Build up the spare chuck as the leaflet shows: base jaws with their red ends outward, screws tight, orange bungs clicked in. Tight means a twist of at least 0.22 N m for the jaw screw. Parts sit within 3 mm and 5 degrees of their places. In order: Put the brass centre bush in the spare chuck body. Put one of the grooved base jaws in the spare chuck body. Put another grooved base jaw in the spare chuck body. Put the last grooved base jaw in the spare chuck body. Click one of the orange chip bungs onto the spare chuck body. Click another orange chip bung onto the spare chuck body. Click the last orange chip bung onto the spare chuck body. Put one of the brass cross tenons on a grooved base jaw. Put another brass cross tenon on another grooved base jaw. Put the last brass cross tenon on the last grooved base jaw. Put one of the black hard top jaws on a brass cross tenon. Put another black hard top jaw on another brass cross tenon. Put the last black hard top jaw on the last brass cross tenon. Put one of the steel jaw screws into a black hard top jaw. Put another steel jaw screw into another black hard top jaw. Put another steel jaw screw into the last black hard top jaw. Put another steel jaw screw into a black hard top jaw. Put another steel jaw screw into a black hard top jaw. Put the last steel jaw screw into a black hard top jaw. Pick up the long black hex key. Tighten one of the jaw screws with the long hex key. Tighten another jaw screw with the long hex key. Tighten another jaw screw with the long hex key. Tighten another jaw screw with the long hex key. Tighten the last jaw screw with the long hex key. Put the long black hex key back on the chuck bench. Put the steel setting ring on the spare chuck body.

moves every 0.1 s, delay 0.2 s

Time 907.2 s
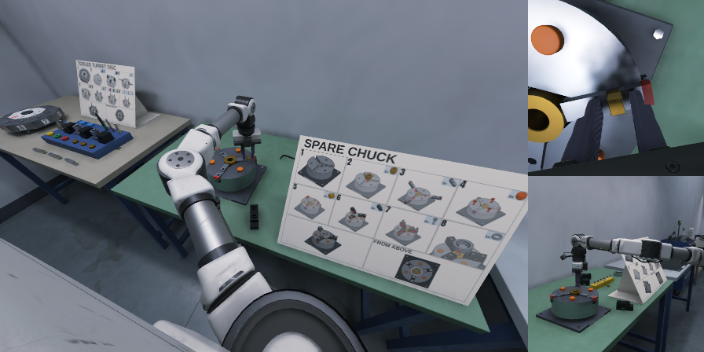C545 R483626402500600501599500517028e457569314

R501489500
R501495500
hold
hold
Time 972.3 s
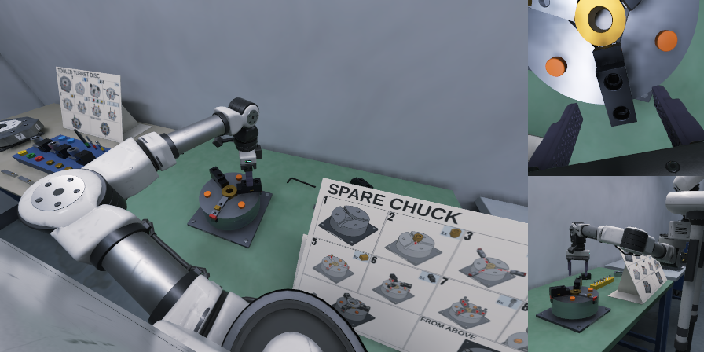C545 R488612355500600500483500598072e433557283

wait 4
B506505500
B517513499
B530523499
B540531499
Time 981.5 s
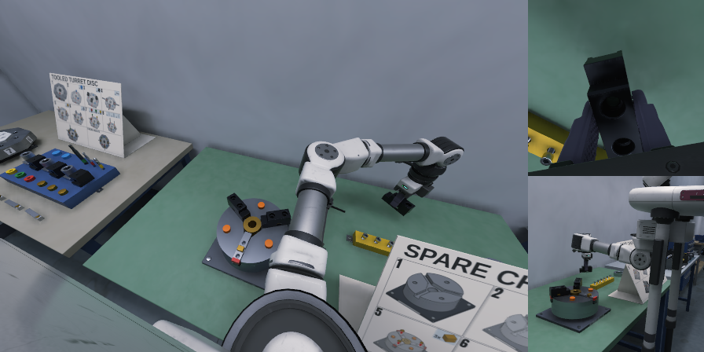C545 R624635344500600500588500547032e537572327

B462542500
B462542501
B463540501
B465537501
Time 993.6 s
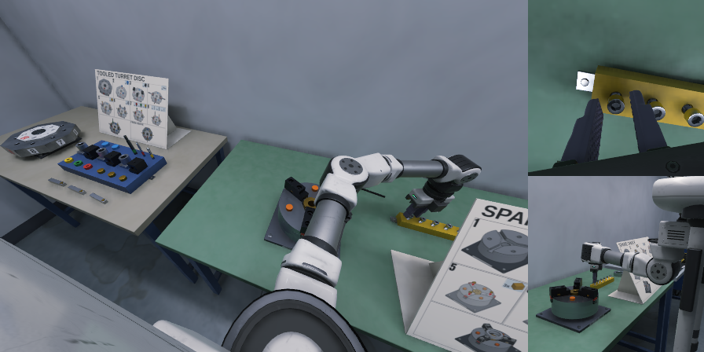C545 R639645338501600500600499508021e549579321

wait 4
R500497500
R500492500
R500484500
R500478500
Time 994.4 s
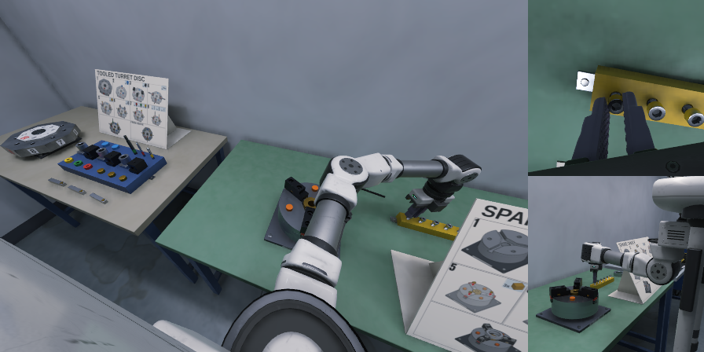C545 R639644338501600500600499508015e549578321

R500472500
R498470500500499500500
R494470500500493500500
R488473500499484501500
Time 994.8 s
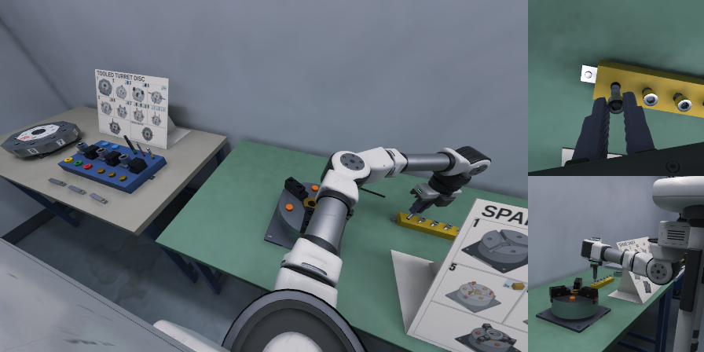C545 R639636338501600501600499508015e549574321

R479478500499469500500
R470482500499456500500
R463484501500448500500
R461484501499445500500
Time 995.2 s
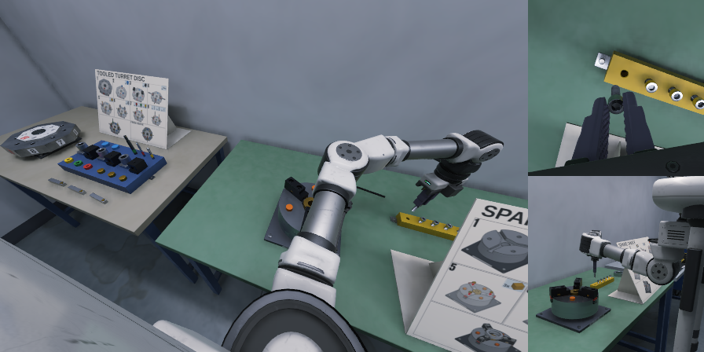C545 R634625337501600500595499531015e544568322

R460485501499444500500
R459485501499445500500
R459485501499445500500
R459485502499444500500
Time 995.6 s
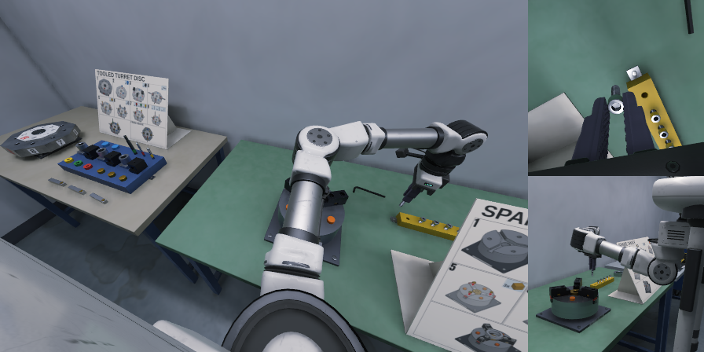C545 R618618338501600501547499588015e527561326

R459486502499444501500
R460486502499444501500e463488497
R461487502499445500500e463495498
R461488502499445500500e463501498
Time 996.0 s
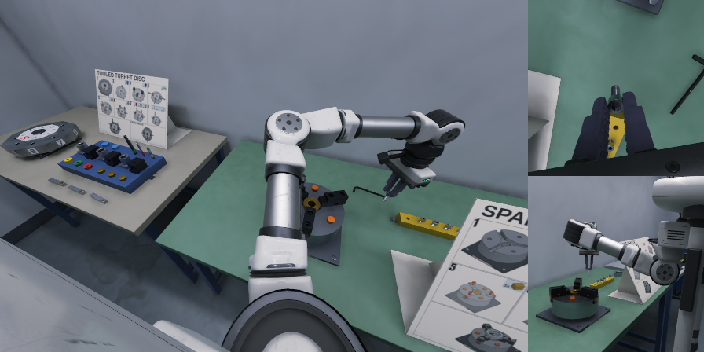C545 R601612338501600501471500596015e511552326

R462489502500444501500e465499496
R464490502500444501500e467497494
R465491502499445500500e468500494
R466493502499445500500e469497492
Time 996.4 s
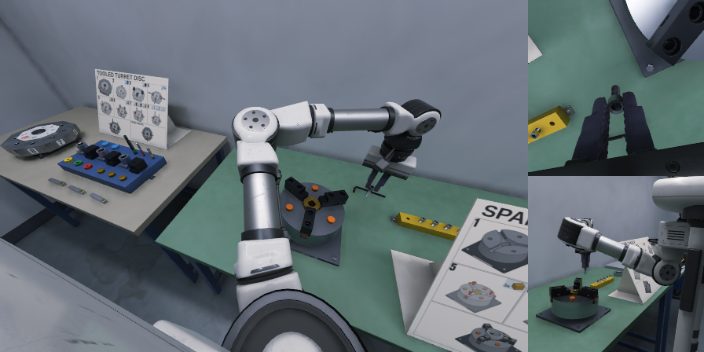C545 R585607339500600500411500546015e495551324

R468495502499444500500e471500492
R470496502500444501500e474500492
R473499501499445500500
R475501501499446500500e478497490
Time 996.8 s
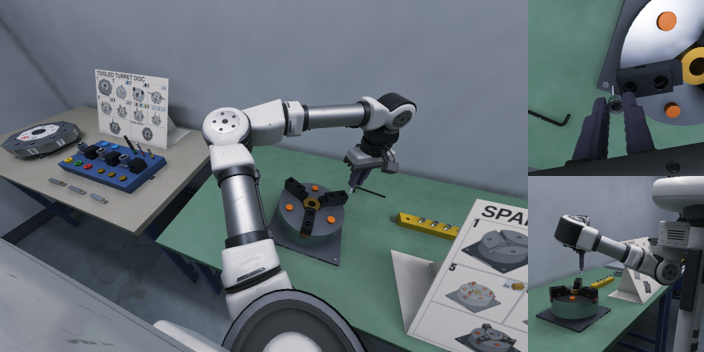C545 R571604340501600500405500469015e482550321

R479505501499452500500e482505494
R485509501500461500500e486506496
R492511501500476501500
R496509500500489501500
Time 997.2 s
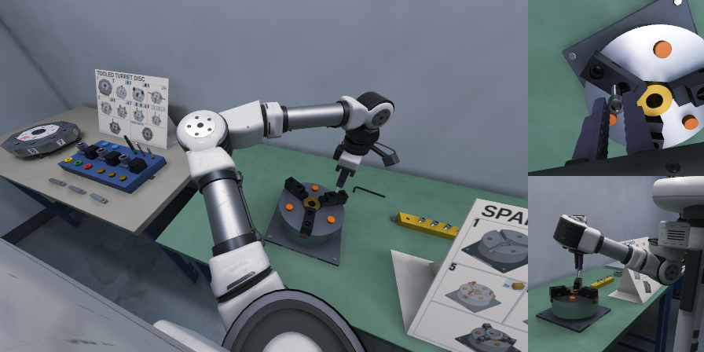C545 R561604340501600499452500412015e472551317

R499505500500497500500
hold
hold
R500500500
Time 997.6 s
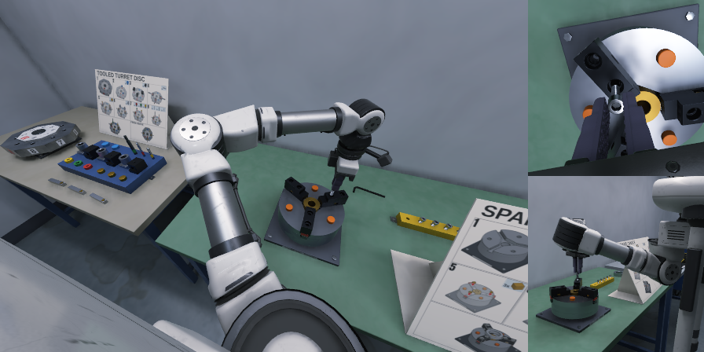C545 R558608340500600500473500404015e470551316

hold
R500501500
R500503500
R501505500
R501507500
R501508500
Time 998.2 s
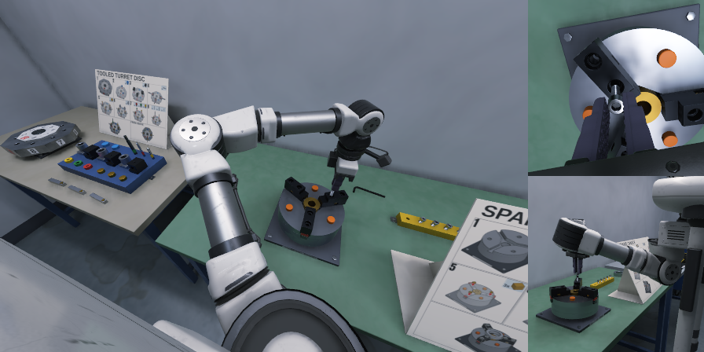C545 R559608340501600500473500404015e470552316

R500508500
R500505500
hold
hold
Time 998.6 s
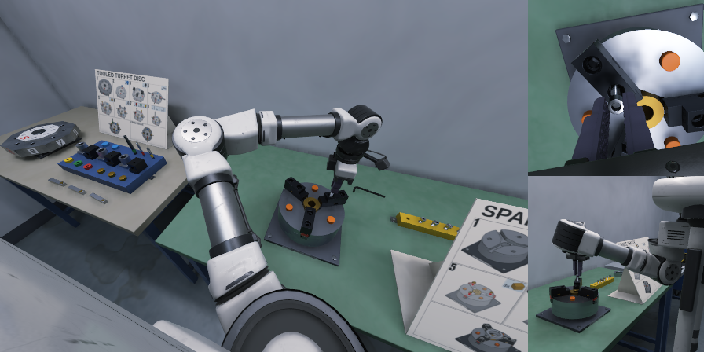C545 R559611340501600500472500404015e470553317

R500500500
R500501500
R500504500
R500509500
R500513500
R500515500
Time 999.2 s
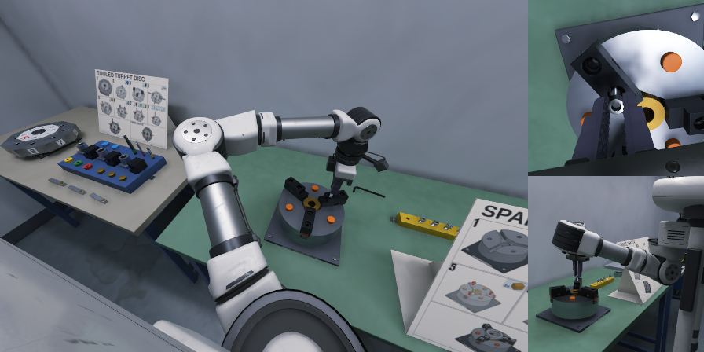C545 R559613340501600500473500404015e470553317

R500511500
R500507500
hold
hold
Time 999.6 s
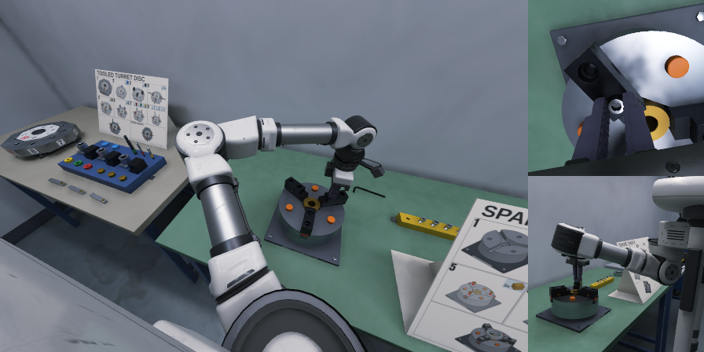C545 R559618340501600500472500404015e470556318

R500503500500516501500
R500503500500533501500
R500503500500547501500
R500503500500555500500e499516504
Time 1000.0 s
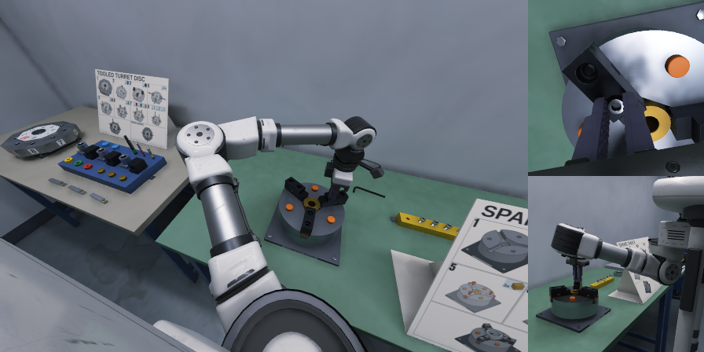C545 R559618340500600499465500406015e471556318

R500503500500559500500
R499503500500559500500
R499503500500559500500
R499503500500560500500
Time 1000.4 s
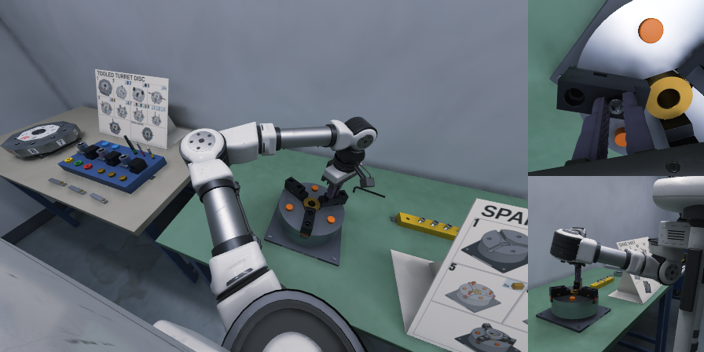C545 R559618340499600500412499453015e470561320

R499502501500560500500
R499502501500560500500e498515502
R500502501500559500500
R500502501501559500500
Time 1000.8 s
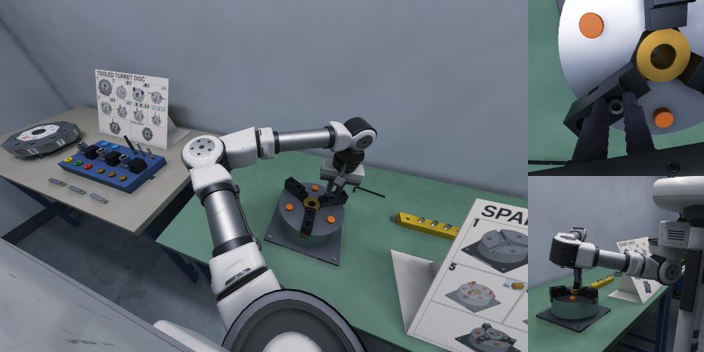C545 R558618340500600501406500535015e470566320

R500502501501560500500
R500502501500560500500
R500502501500560501500
R500502501501560501500
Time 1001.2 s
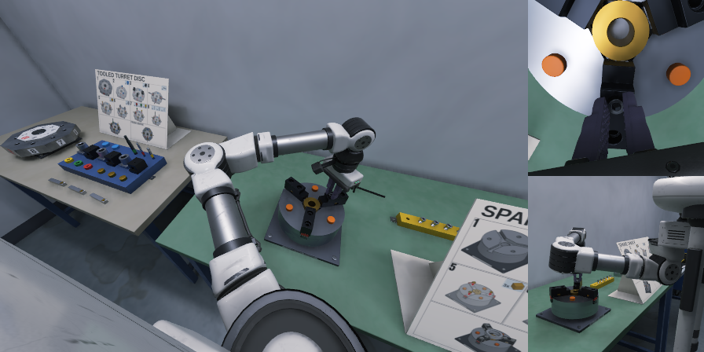C545 R558618340501600501463499593015e469570321

R500502501501559500500e502513502
R500502501500559500500
R500502501500560500500e501499500
R500502501500560500500e498490498
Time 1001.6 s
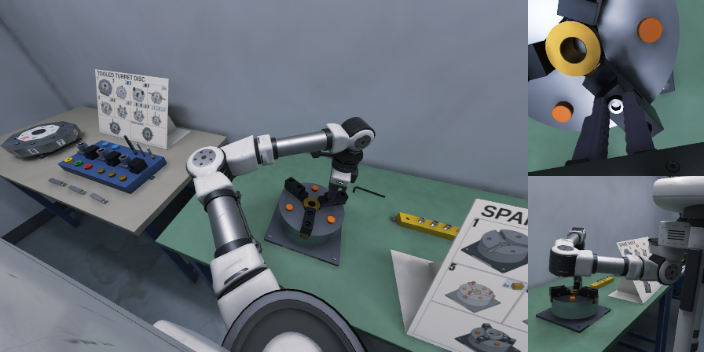C545 R558619341501600501544499590015e470574322

R500502501501560500500
R501502501501560500500
R501502501501559501500
R501502501500559500500
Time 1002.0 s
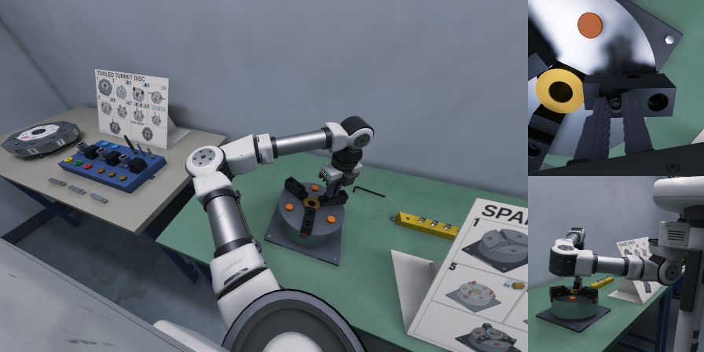C545 R558618341502600500596499527013e469573321

R501502501500559500500e501495500
R501502501501559500500e499491499
R501502501501553500500
R501502501500543500500
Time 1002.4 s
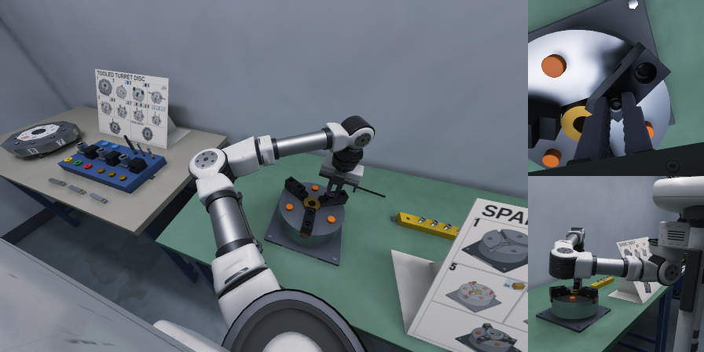C545 R559618341501600499584499446013e471574322

R501502501500526500500
hold
hold
hold
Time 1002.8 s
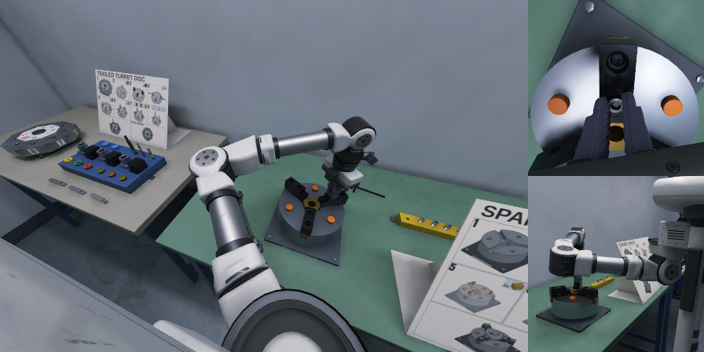C545 R559619341500600499539499408013e471574322

R501500501
R501498501
hold
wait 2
R500498500500500499517
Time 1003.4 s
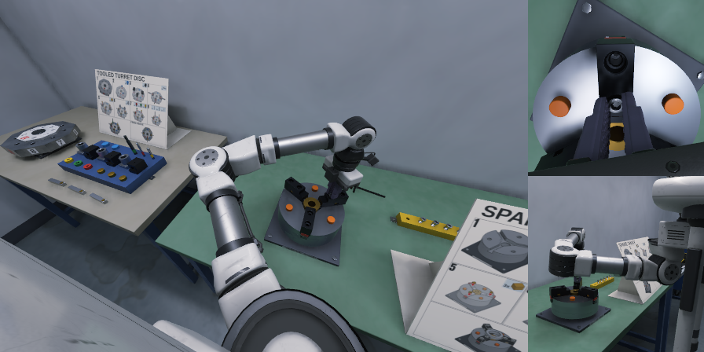C545 R559618340500600499538499407013e471574322

hold
hold
hold
hold
hold
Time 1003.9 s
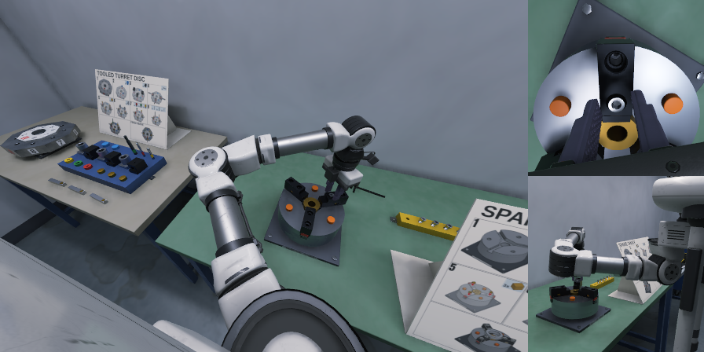C545 R559618340501600499538499407030e471574322

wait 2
R501494500
R505487499500498500500
R518482497501493500500
R534483494501487500522
R552490490500478500500
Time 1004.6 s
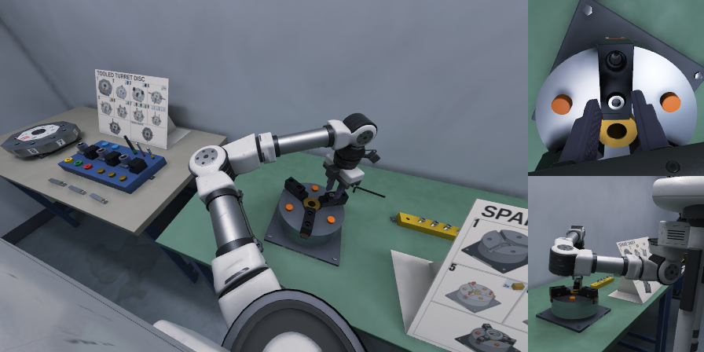C545 R560616340501600499539499408030e471572322

R564500487500470500500
R567513486500462500500
R564524487500457500500
R558535494500454500500
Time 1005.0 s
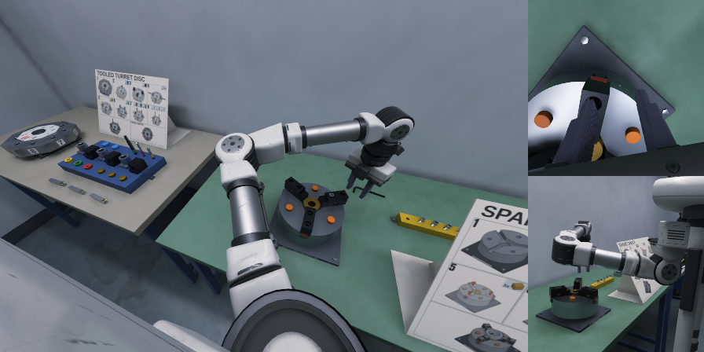C545 R579611337500600499564499423044e489567327

R552541502500455500500
R539536507500465499500
R526526508501476499500
R512513506501488499500
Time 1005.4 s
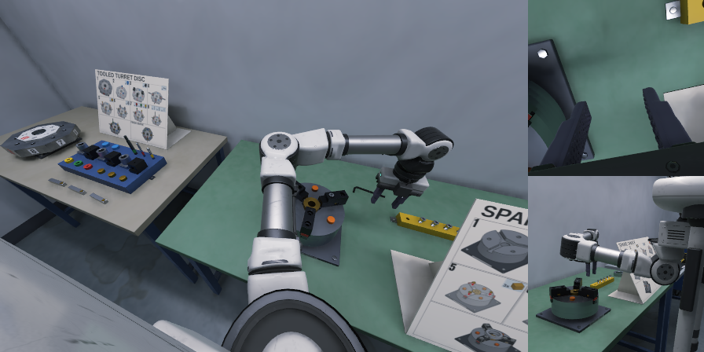C545 R603624334499600499597500475052e512569329

R504505502
hold
R500500500500500500500
hold
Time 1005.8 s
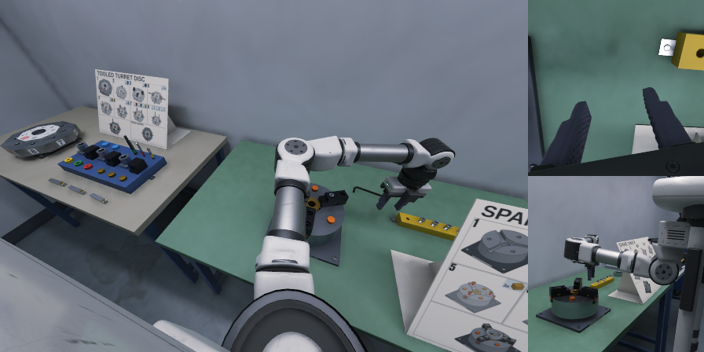C545 R610631336500600500600500497052e519572329

hold
B501499500
B502495500
B503488500
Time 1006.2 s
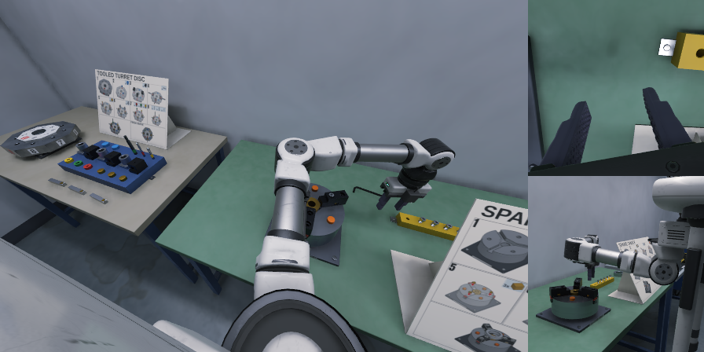C545 R610631336500600500600500497052e519572329

B505480500
B508473500
B510467501
B511462501
